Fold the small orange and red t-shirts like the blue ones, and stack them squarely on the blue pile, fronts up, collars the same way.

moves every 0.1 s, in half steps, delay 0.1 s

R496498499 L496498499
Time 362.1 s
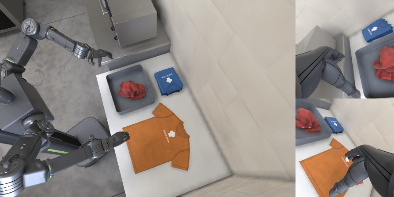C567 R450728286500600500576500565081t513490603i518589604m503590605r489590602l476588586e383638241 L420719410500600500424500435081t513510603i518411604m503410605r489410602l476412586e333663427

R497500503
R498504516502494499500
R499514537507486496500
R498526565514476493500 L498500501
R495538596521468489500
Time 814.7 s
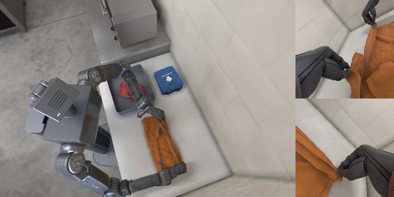C567 R540787255518598508590480540000t514532605i518539604m507540606r489538602l477540592e440747223 L508772326522597489413524542000t512468605i519457606m502459605r490462602l477460591e444737408

R475510492 L439536481499510498500
R477510492503500495500 L443542482499510498500e471514501
R479512493 L447548483499510498500
R479514493503500497500 L450550484499510498500
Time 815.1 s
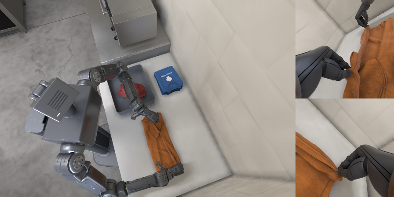C567 R536789253521597509589477540000t514532605i518539604m507540606r489538602l477540592e435749220 L498778322523596487416527547000t512467605i519457606m502459605r490462602l477460591e437741408

R481516493501500496500 L454554485
R481518495501500496500 L460556486
R483516496501500496500 L467552490
R486512497 L475542492
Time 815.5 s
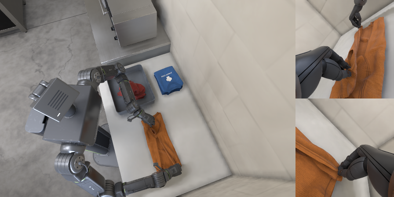C567 R534791252522597510589475539000t514532605i518539604m507540606r489538602l477540592e432749220 L492785320524596486418528549000t512467605i519457606m502459605r490462602l477460591e433743407

R492508498 L484526496
L492514498
hold
R498500501
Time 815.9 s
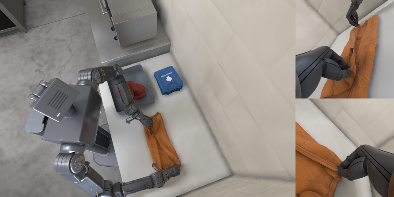C567 R532793252523597510588474539000t514532605i518539604m507540606r489538602l477540592e431750219 L489791319524596486418528550000t512467605i519457606m502459605r490462602l477460591e430745406

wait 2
R496498499
R492498498 L498500501
R487498495 L498502501
R481500493
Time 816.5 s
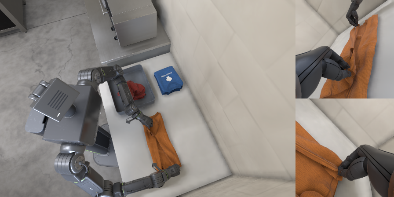C567 R532793252523597510588474539000t514532605i518539604m507540606r489538602l477540592e430750219 L489791319524596486418528550000t512467605i519457606m502459605r490462602l477460591e430745406

R481502493
R484502496
hold
hold
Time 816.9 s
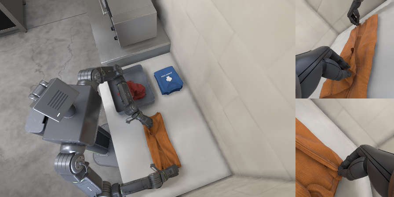C567 R530793251523597510588474539000t514532605i518539604m507540606r489538602l477540592e428750218 L489791319524596486418528550000t512467605i519457606m502459605r490462602l477460591e430745406

L500500500
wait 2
Li498515494
Rt501516493i499496498m497497497r499505501l499504500 Lt502483493i498508497m501501499r499495501l498496501
Rt500500498i499510501m497508499r499516502l497515501 Lt501500498i500495500m501490500r500490501l498487501
Rt499489500i500519502m498517500r499517501l498519501 Lt501512499i501486500m500484500r499482500l499482501
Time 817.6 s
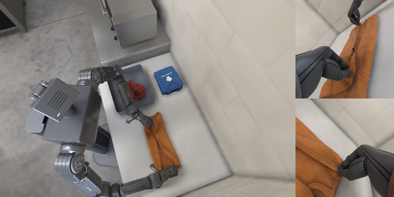C567 R529794251523597510588474539000t513532605i518539604m506541606r489539603l477540592e428750218 L489791319524596486418528550000t512467605i516456606m502459605r489461602l477459592e430745406

Rt499485501i500519501m499517500r500514499l501516500 Lt501515500i501483500m501485500r500487500
Rt499488501i500512500r501508498l502508499 Li500488499m501489500r501491499l501493499
Rt500495500m500504500 Lt500505500i500496499m501496500r501494500l501496499
Rt500499500 Lr500496500l501497499
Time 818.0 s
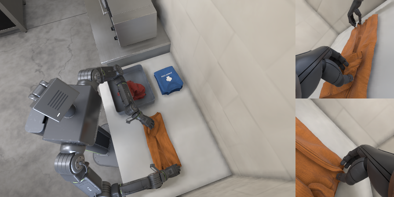C567 R529794251523597510588474539025t513521605i518558606m503558605r489557602l476560592e428750218 L489791319524596486418528550025t513479604i518441606m503442605r489445602l476442592e430745406

Li500501500
Rl500501500
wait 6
R489492495 L492488498
R482484491 L488476497
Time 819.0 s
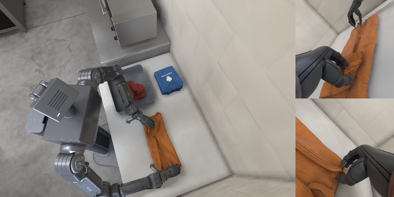C567 R529793251523597510588474539027t513520605i518559605m504559605r489559602l477561592e428750218 L489791319524596486418528550027t513481604i518441605m504441605r489441602l477439592e430745406

R474466488 L488458499
R472450489 L489444502
R473436491 L494436507
R476430496500498500500 L498436510e520476519
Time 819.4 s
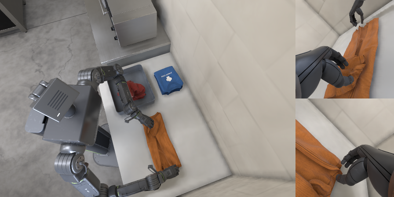C567 R525787249524597510588474539027t513520605i518559605m504559605r489559602l477561592e424749214 L488784319524596486418528549027t513481604i518441605m504441605r489441602l477439592e430744407

R480428505500496502500 L501438515501502502500
R479430518497492503500 L503442519503504505500
R476434529496488507500 L508448525504506507500
R473440537496486507500 L513454530504506507500
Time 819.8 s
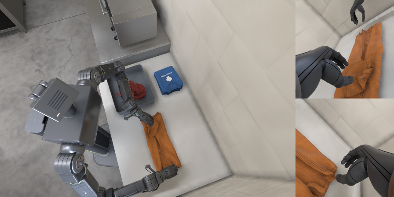C567 R523778250522597510588475541027t513520605i518559605m504559605r489559602l477561592e423747212 L488776321522597486418526551027t513481604i518441605m504441605r489441602l477439592e433740410

R468446546496486509500 L516460535505506505500
R465454551496486509500 L518464537503506505500
R464460555496488507500 L522470538503506505500
R465464559496488507500 L523476539503506505500
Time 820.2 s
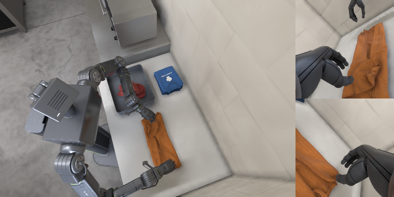C567 R517769258517598509585481549027t513520605i518559605m504559605r489559602l477561592e426745210 L491769327518598488419522554027t513481604i518441605m504441605r489441602l477439592e437732416

R466472564497490505500 L523482539503506505500
R466476564497490505500 L525486539503506505500
R472482557499492506500 L520492536503504505500
R476486546499494504500 L516494529
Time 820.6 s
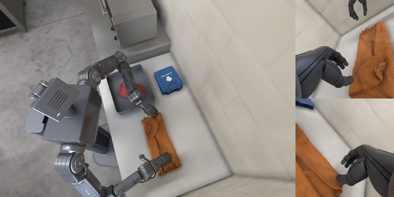C567 R513765267514599508583484553027t513520605i518559605m504559605r489559602l477561592e427746212 L495767332515598489420519557027t513481604i518441605m504441605r489441602l477439592e439727419

R485492529
R490496514500498502500 L504498507
hold
hold
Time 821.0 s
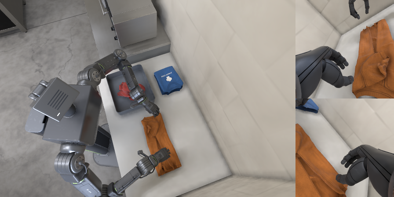C567 R511764271512599508582486555027t513520605i518559605m504559605r489559602l477561592e429747214 L496767335514598489420518557027t513481604i518441605m504441605r489441602l477439592e439724421

hold
B500500499
B500500491
B501500475
L498498500 B502499457
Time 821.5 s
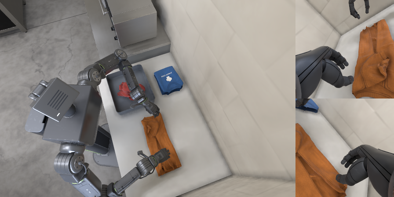C567 R510764270512599507583486554027t513520605i518559605m504559605r489559602l477561592e428747214 L497767334514598489421518559027t513481604i518441605m504441605r489441602l477439592e440724421

B502499442
B502498433
B503498429
B503498432
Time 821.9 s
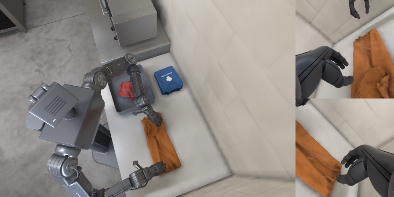C567 R503764250513599505591486539027t513520605i518559605m504559605r489559602l477561592e415747209 L501767316512598487432518571027t513481604i518441605m504441605r489441602l477439592e457724412

B502499440
B501499454
B501500471
hold
